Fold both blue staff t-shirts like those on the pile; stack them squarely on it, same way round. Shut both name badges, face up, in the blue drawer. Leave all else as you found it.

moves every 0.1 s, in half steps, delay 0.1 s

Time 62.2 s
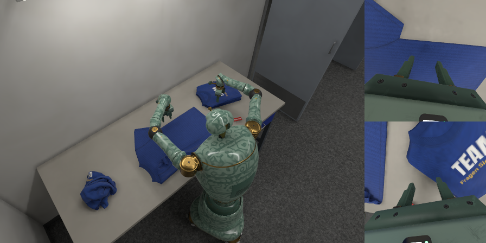C550 R565856604500600499525501597055e622803561 L460855550500600499587500549055e449804478

R458500492500480500497 L457502486500532500503
R461500494502480501500 L459502487500532500500
R461502494502478501500 L459504487500532500500
R459502493500478500500 L459504487500532500500
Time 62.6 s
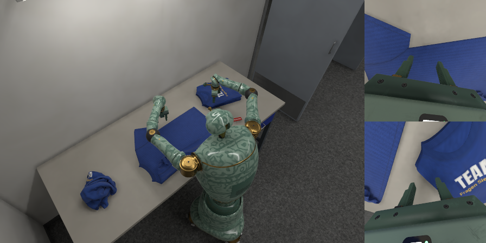C550 R556856603500600500509500600051e616803563 L451855547500600499597500526059e446807475

R459502493500480500497 L459506487501532498503
R461502494502480501500 L459506487501532498500
R463502495502480501500 L459508487502530501500
R463502495500480500500 L462506487502530501500
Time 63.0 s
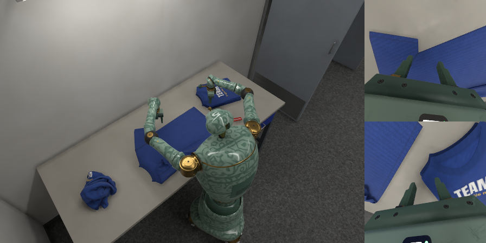C550 R547857602500600500494500600048e608803563 L441857545501600500600499502062e444809472

R463504495500478500497 L462508487500532500503
R463504495502478501500 L459508487500532500500
R464504497502480501500 L460508488500532500500
R464506497500480500500 L460508488500530500500
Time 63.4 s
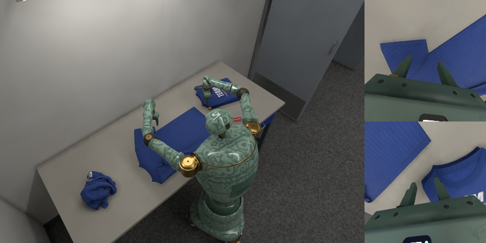C550 R539858601500600500477500597045e600803563 L432859542501600500598499479065e442812470

R461508497500480500500 L459510487500528500500
R458512497500482500500 L455512486502526501500
R458514497502482501500 L453516485502526501503
R458518497502482501500 L452518487500526500500
